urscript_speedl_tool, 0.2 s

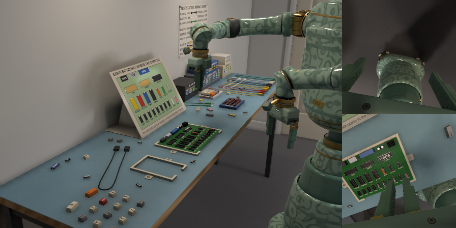R 119 369 1370, 0 100 1, 62 0 78, 14. L 380 479 1072, -1 100 0, -34 0 94, 110. Base. Camera 574, 0 34 94, 100 0 0

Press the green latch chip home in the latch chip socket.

speedl(in_tool([0.000, 0.000, 0.000, 0.00, 0.00, 0.00]), a=5) # right
rq_move(222) # right
speedl(in_tool([0.000, 0.000, 0.000, 0.00, 0.00, 0.00]), a=5) # left
rq_move(0) # left
set_base([0.103, 0.022, -0.36])
